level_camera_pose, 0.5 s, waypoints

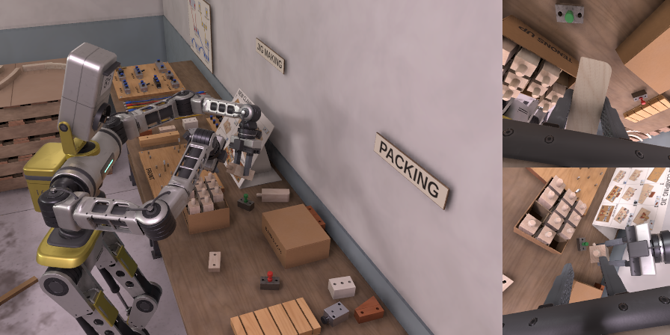R -108 833 1377, 13 76 63, 34 -64 69, 40. L -35 925 1474, -15 91 -38, 72 -16 -67, 40. Base. Camera 1136, 0 53 85, 100 0 0
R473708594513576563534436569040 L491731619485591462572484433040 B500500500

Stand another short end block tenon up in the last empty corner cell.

R474706593514573567537433564040 L482725610473584452585498448029
